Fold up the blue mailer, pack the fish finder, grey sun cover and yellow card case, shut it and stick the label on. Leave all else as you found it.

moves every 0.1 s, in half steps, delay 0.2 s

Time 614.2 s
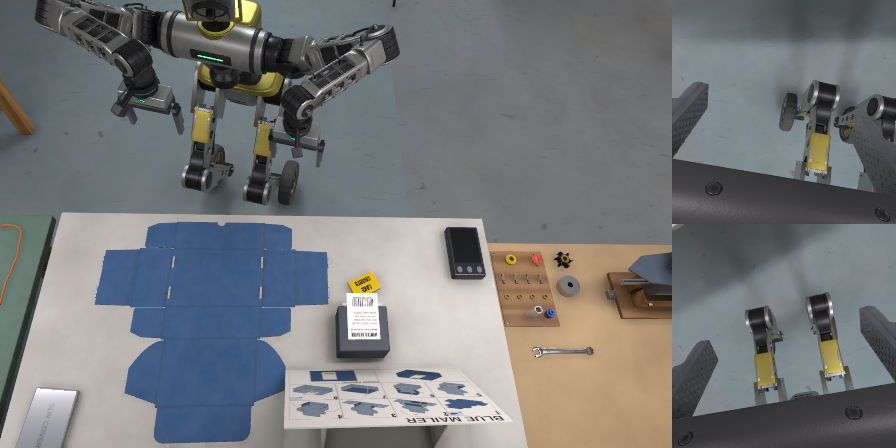C561 R414740444500600500402500519110e359698489 L500759439500600500402500519110e550706491

hold
R500498500 L500498500
R500490500e500490500 L500490500e500490500
R500478500e500478500 L500478500e500478500
R500468500e500468500 L500468500e500468500
R500462500e500462500 L500462500e500462500
R500454500e502458500 L500454500e500458500
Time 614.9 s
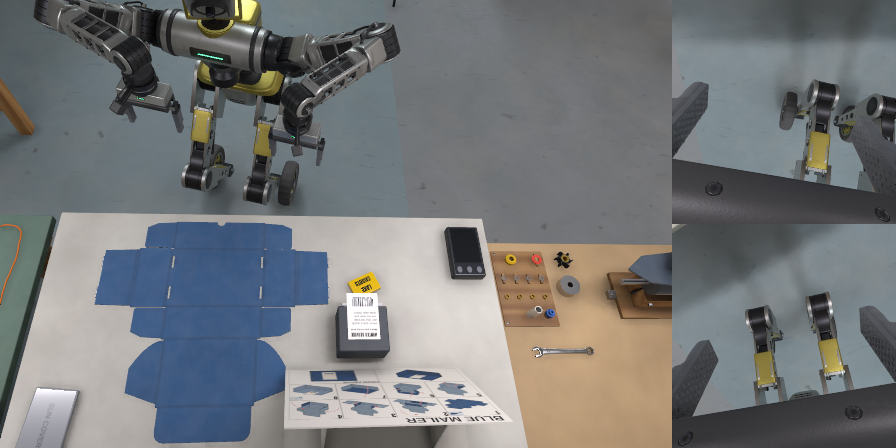C561 R414738444500600500402500519110e359696489 L500757439500600500402500519110e549703491

R500450500e502458500 L500450500e498456502
R500456500e502460500 L500456500e500458502
R500462500e500460500 L500462500e500462500
R500462500e500460500 L500462500e500462500
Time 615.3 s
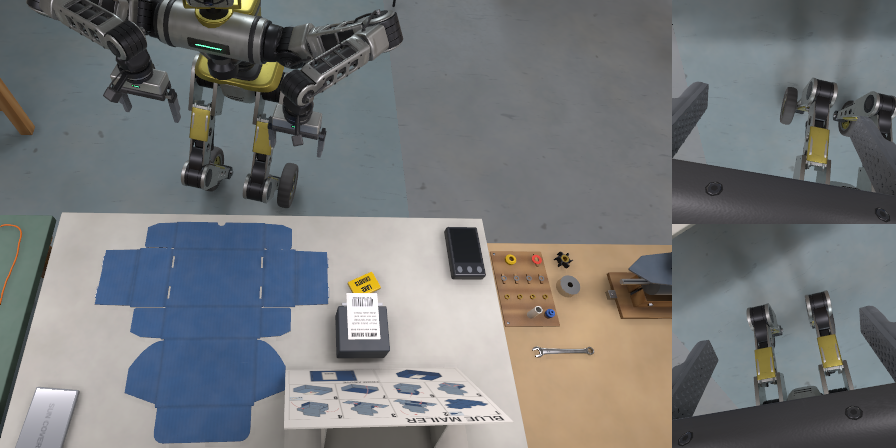C561 R414728444500600500402500519110e359687489 L500746438500600500402500519110e549694491

R500460500e500460500 L500460500e500460500
R500462500e500460500 L500462500e500460500
R500460500e500460500 L500460500e500460500
R500462500e500462500 L500462500e500460500
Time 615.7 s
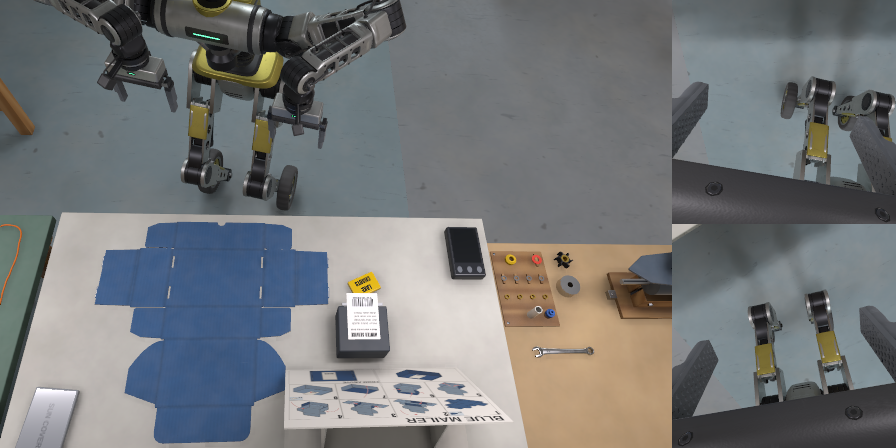C561 R414719444500600500402500519110e359678490 L500738438500600500402500519110e549685491

R500460500e500462500 L500460500e500460500
R500462500e500462500 L500462500e500462500
R500462500e500462500 L500460500e500462500
R500464500e500462500 L500464500e500462500
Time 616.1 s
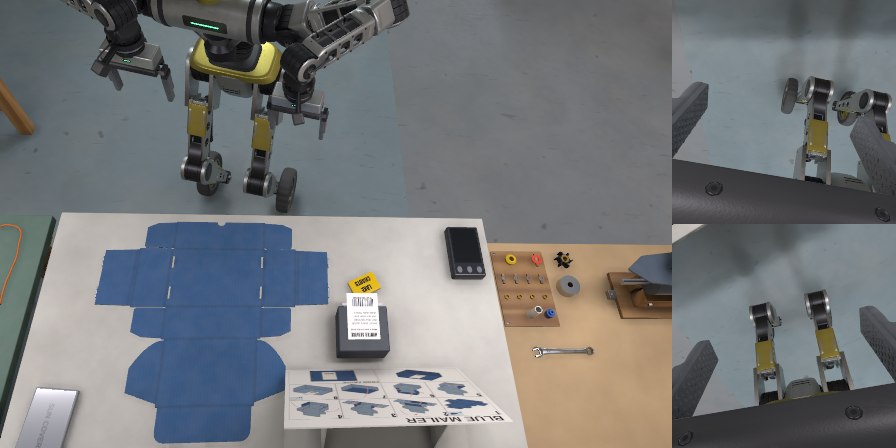C561 R414710444500600500402500519110e359669490 L500729438500600500402500519110e549676491

R500462500e500462500 L500464500e500462500
R500462500e500462500 L500464500e500462500
R500462500e500462500 L500460500e500462500
R500462500e500462500 L500460500e500462500
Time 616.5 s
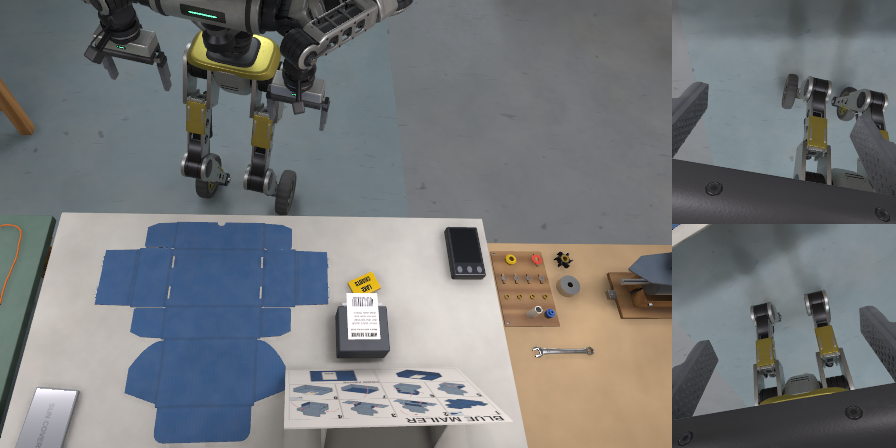C561 R414702444500600500402500519110e359660490 L500720438500600500402500519110e549668491

R500464500e498462500 L500464500e500462500
R500462500e500460500 L500464500e500462500
R500464500e498462500 L500464500e502462498
R500472500e496462498 L500472500e502464498
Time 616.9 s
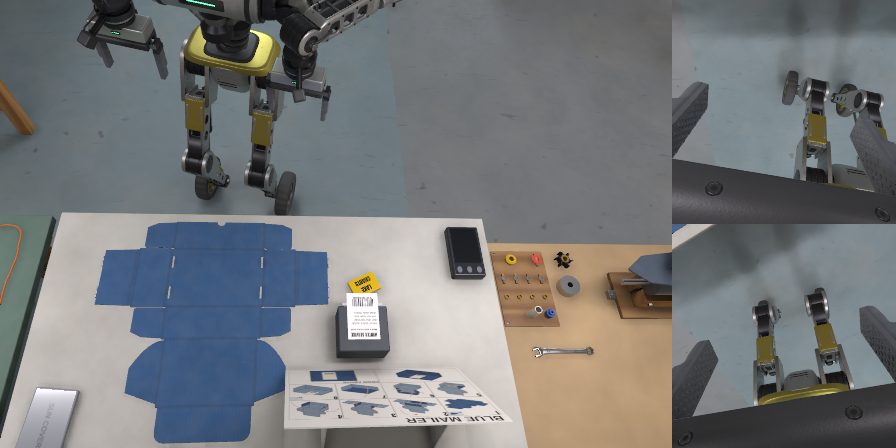C561 R414693444500600500402500519110e359652490 L500712438500600500402500519110e549659491

R500482500e496474500 L500482500e502474498
hold
hold
hold
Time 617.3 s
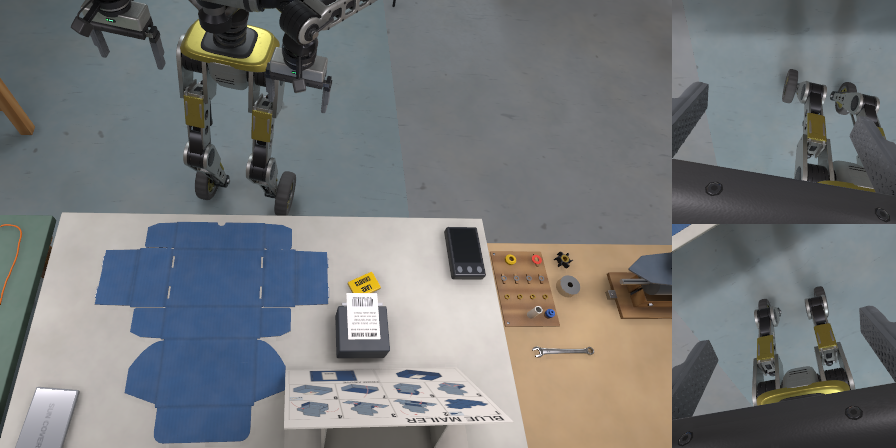C561 R414687444500600500402500519110e359644489 L500705439500600500402500519110e550652491

hold
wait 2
L502500500
L508500499500498502500
L516502500500494504500
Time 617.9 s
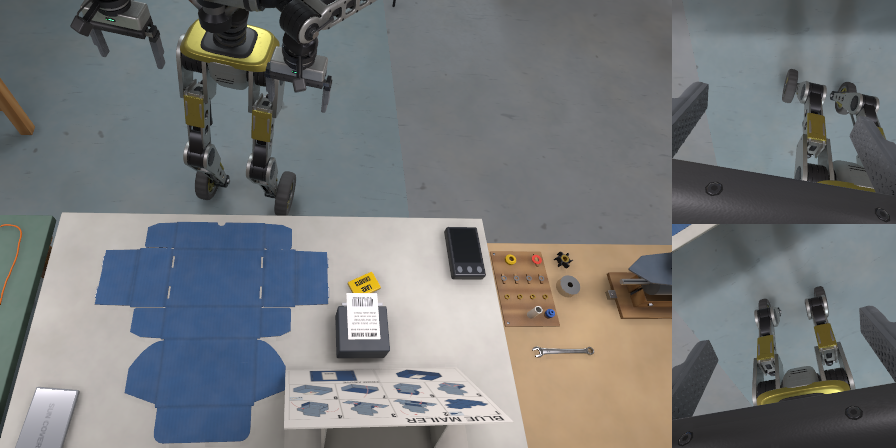C561 R414687444500600500402500519110e359644489 L500705438500600500402500519110e550652491

L524504501500490504500e516512516
L532506502499488506500e520516522
L536512500499486508500e527528525
L540518500499486510500e531538526
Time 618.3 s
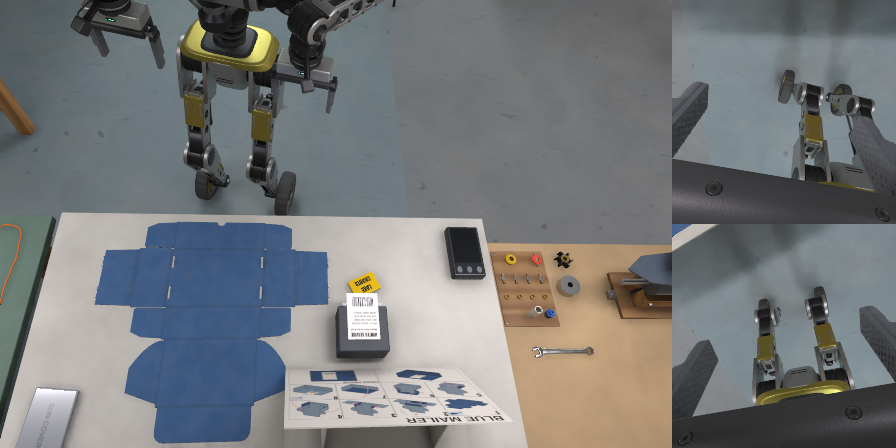C561 R414687444500600500402500519110e359644489 L504706438498600500401498515110e552654493

L542522503499484512500e533546526
L538530506500484514500e533554526
L530538505502486514500e530562519
L520546504504488517500e527570513
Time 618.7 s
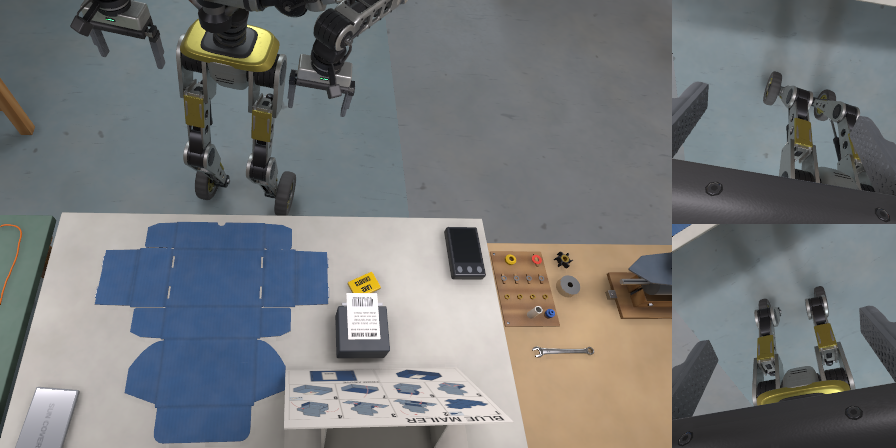C561 R414687444500600500402500519110e359644489 L512710439490599498401490503110e559662499

L508552503504492519500e521576506
L494556501506496519500
L480556500506500519500e510584487
L466554496506504517500e502590478
